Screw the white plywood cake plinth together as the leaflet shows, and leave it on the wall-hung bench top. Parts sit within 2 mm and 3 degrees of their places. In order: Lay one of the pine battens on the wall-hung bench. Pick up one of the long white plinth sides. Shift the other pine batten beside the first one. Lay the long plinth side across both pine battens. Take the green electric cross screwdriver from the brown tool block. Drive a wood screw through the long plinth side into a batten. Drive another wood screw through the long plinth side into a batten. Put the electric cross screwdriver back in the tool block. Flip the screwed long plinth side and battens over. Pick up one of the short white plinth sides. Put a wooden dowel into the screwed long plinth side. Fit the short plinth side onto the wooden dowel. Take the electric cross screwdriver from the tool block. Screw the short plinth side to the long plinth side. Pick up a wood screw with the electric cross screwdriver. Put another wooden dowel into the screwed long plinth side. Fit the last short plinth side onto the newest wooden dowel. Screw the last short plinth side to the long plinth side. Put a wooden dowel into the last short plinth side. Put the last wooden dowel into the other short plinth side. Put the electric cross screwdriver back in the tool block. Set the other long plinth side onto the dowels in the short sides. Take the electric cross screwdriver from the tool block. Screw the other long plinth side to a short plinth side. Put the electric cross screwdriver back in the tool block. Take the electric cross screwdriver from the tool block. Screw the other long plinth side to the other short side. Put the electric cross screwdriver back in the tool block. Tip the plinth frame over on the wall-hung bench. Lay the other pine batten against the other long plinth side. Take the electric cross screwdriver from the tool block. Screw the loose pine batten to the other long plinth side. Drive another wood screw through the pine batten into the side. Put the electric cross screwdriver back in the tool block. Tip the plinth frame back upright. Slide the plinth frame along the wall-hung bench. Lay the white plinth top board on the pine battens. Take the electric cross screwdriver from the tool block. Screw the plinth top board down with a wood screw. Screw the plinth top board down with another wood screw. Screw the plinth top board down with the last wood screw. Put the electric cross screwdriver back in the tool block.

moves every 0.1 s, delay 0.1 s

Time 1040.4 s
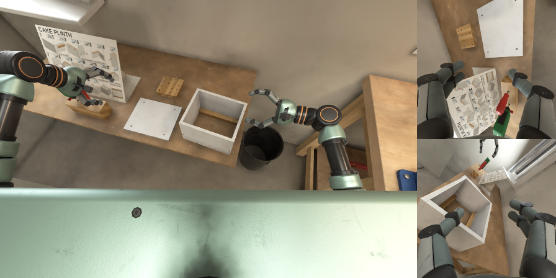C565 R539632344409521535507424565080t500451646i512548646m488548646e595620244 L405628360527584546457554428079t500549646i512452647m488452647e379596258

R509530497511502500500 L545532502513503486500
R508533494509502500500 L545531502513502487500
R507534492508503500500 L545532502513502487500
R507533491508503500500 L544531502513502487500
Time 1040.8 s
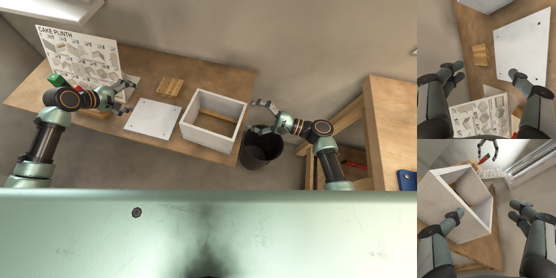C565 R543645343410516541509415552080t500451646i512548646m488548646e592621241 L424641362544567559467574441079t500549646i512452647m488452647e389609249

R506534491508504500500 L545532502513502487500
R504533492508504500500 L545532502512502488500
R502532493508505500500 L543531502512502488500
R501529495508505499500 L540529501512502488500
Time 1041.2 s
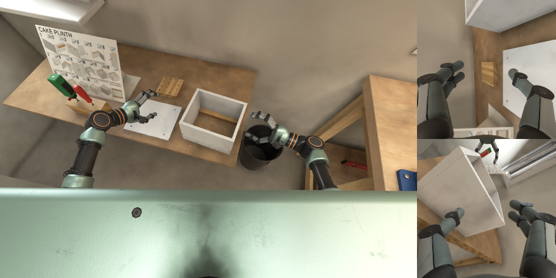C565 R545659340412510547512410541080t500451646i512548646m488548646e588623239 L444655364557546568481588457079t500549646i512452647m488452647e408621245

R499523497508505499500 L536526501510501490500
R497517500507504498500 L532522502509501491500
R495513502506503498500 L528519501508501492500
R495510502505503498500 L524516501507501493500
